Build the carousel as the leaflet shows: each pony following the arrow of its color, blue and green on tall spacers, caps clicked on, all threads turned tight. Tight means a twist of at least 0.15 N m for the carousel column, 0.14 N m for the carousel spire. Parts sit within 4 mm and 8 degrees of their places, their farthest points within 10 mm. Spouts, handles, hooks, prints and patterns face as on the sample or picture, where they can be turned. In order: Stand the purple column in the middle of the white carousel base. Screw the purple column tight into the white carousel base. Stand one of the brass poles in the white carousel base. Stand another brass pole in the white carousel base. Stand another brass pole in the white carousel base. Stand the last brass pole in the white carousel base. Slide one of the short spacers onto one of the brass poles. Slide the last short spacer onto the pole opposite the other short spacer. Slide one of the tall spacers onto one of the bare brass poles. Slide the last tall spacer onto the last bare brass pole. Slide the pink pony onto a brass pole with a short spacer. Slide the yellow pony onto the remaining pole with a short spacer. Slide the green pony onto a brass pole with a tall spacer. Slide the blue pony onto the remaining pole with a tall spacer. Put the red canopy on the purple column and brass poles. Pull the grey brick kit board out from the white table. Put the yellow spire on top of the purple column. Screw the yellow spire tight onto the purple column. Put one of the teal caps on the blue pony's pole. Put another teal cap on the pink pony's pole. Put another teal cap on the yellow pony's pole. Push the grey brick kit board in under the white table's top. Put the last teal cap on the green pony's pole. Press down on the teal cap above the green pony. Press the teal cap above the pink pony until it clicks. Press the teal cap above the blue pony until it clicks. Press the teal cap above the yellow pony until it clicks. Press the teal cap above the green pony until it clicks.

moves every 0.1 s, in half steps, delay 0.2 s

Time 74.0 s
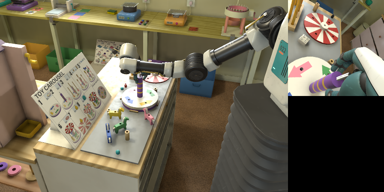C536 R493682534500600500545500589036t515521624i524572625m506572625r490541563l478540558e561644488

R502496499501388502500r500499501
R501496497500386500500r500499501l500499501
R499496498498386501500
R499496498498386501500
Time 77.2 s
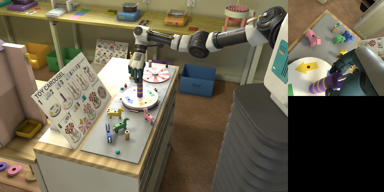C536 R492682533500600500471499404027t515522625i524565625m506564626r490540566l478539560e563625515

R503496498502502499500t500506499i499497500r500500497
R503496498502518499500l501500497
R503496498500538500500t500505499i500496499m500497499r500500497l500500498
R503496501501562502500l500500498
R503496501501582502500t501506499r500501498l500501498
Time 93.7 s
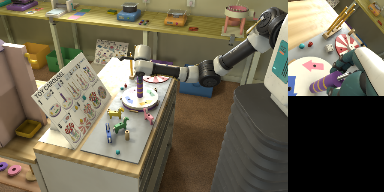C536 R493682534500600500503500600022t514527624i524565625m506564625r490542558l478541552e570649492

R502500499500524500500
R502502499502524499500i498487496m499484493
R502502499502524499500
R504504499499526498500t512531489
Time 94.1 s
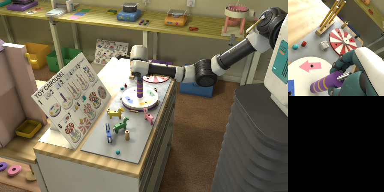C536 R493682534500600500520500598022t510527624i524563624m507565625r490542556l478542551e565647489

R504504499499526498500
R504504499500518500500t515531488r499501499l500500499
hold
Rt518532488m498483492
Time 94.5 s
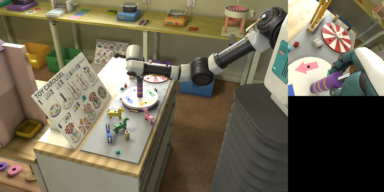C536 R492682534500600500535500594021t507527623i525562624m508565625r490543556l478542551e561644488

hold
Rt515524493i497492498m498487495
Rt505508498i499497499m499495498
Rt500499500i500501500m500501500
Rt500497500i500503500m501503500
Rt501496500i500505500m501505500
Rt505495500i500509500m500507500r500498504l501498504
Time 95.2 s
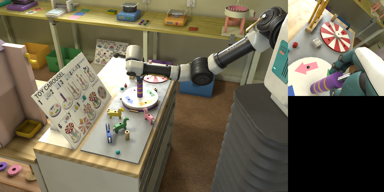C536 R493682535500600500535500594024t506525623i525563625m507565625r489543555l478542550e561644488

R502496496t507496501i499507501r500499504l501497504
Rt506498501m499503500r501498507l500499504
R502494496t504501501l500500502
R502482499r500500504l501500502
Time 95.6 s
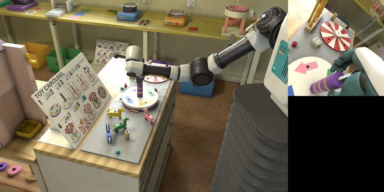C536 R493683534500600500536500593037t512520624i524572625m507572625r490542559l478540554e561644488

R502466499r500500502l501500502
R503452501r500500502
R503446498l500500502
R503452498r500500502
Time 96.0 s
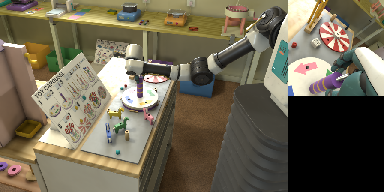C536 R493679534500600500536500593036t515521625i524572626m507573625r490541564l479540557e561643489

R503464498r500499501l500500502
R502480499
R502490499l500500501
hold
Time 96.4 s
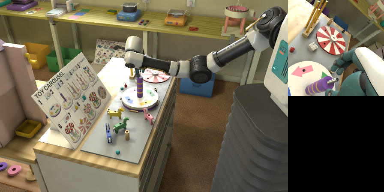C536 R493671534500600500536500593036t515521625i524572626m507573625r490540566l478540559e560642489

Rl501499501
hold
Rt500496501i499505501m499496498
Rt500486502i497516502m498483488
Rt500475500i494526500m499472467
Rt500472497i493526497m500477458
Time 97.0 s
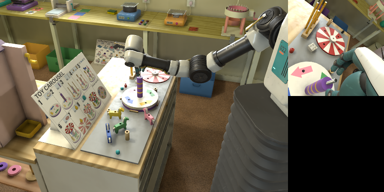C536 R493671534500600500536500593038t515519625i523575626m506570624r490540566l479539560e560642489

Rt501480497i495517496m501489465
Rt501489498m501497485
Ri499503499m501499494
Rm500500497
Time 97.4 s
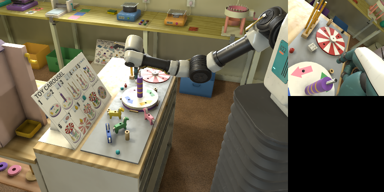C536 R493671534500600500536500593069t515490624i516604624m506544579r490540566l479539560e560642489

Rm500501497
hold
hold
hold
